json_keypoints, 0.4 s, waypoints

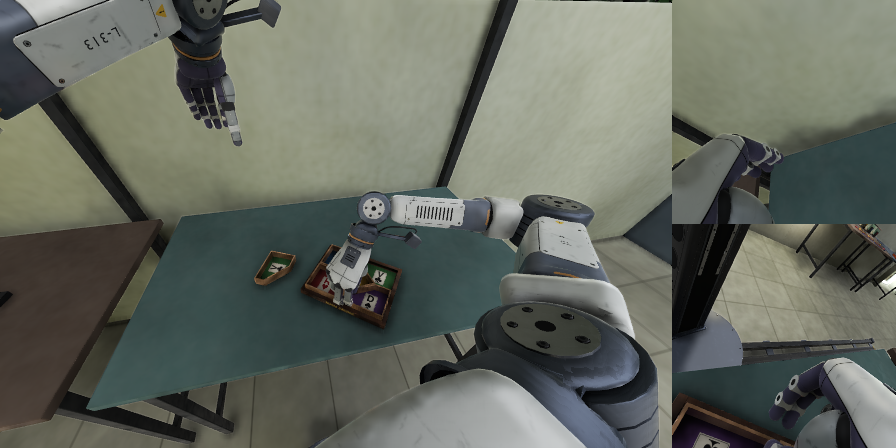R 352 -235 73, 2 -3 -100, -38 92 -3, 16, tips 15 32 124, 24 63 126, 7 63 125, -10 41 66, -22 39 58. L 614 -111 411, 0 0 -100, -100 0 0, 96, tips 15 12 123, 21 -106 124, 4 -106 125, -13 -107 122, -28 -104 102. Base. Camera 121 -45 563, 63 -40 -66, -54 -84 0
{"right": {"points": [349.4, -231.6, 192.9, 358.9, -251.6, 73.6, 345.1, -218.5, 72.4], "thumb": [15.0, 31.8, 123.9], "index": [24.0, 62.6, 125.5], "middle": [6.8, 62.8, 124.8], "ring": [-10.1, 40.6, 65.6], "little": [-21.8, 39.5, 58.3]}, "left": {"points": [614.4, -111.1, 530.6, 556.5, -111.1, 410.5, 672.5, -111.1, 410.6], "thumb": [15.0, 12.0, 123.1], "index": [21.1, -105.7, 124.2], "middle": [4.0, -106.2, 125.3], "ring": [-12.6, -106.9, 121.5], "little": [-28.2, -104.4, 102.2]}, "base": [0.0, 0.0, 0.000]}

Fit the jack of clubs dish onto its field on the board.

{"right": {"points": [449.6, -177.6, 203.5, 448.8, -198.8, 84.0, 451.0, -162.8, 83.1], "thumb": [15.0, 31.0, 124.0], "index": [24.2, 62.8, 125.7], "middle": [6.7, 62.9, 124.8], "ring": [-10.1, 40.5, 64.9], "little": [-20.8, 39.5, 59.3]}, "left": {"points": [614.7, -111.0, 530.4, 556.7, -111.1, 410.4, 672.7, -111.1, 410.4]}}
